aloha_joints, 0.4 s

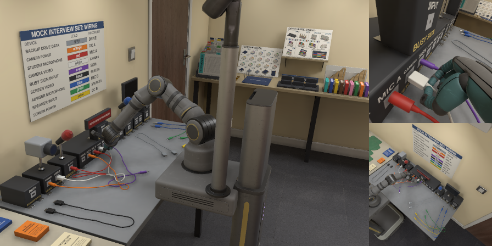R joints 25 57 28 94 77 -51 -9, 590 -128 29, 49 0 -87, 1 -100 0, 0, tips 15 32 89, 16 47 90, 6 37 57. Torso joints 573. Base. Camera -300 1220 806, 31 -88 -36, -94 -35 4
[0.444, 0.992, 0.487, 1.646, 1.335, -0.895, -0.159, 0.00, 0.015, 0.032, 0.089, 0.016, 0.047, 0.090, 0.006, 0.037, 0.057, 0.573, 0.000, 0.000, 0.000]

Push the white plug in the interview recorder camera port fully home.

[0.447, 1.000, 0.486, 1.621, 1.344, -0.888, -0.183, 0.00, 0.016, 0.042, 0.084, 0.018, 0.037, 0.085, 0.006, 0.037, 0.054, 0.573, 0.000, 0.000, 0.000]
